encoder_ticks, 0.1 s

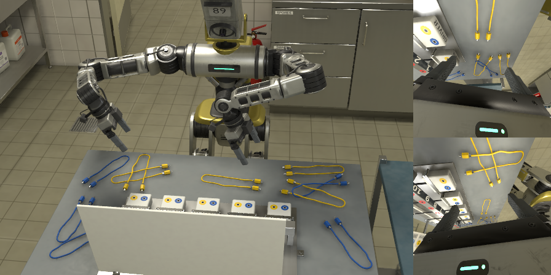R joints 64 77 -53 102 -66 95 107, 380 -320 203, -8 47 -88, -98 -18 0, 110. L joints 109 20 -109 113 -80 97 -19, 355 118 164, 2 43 -90, -95 28 11, 110. Torso joints 417. Base. Camera 1820 221 1240, -81 -14 -57, -15 99 -4
2778,2921,1445,3209,1300,3131,3265,110,3284,2272,810,3332,1140,3157,1831,110,417,0,0,2048

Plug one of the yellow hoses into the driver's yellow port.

2779,2921,1445,3209,1301,3132,3266,110,3265,2265,815,3368,1121,3159,1940,110,416,0,0,2048
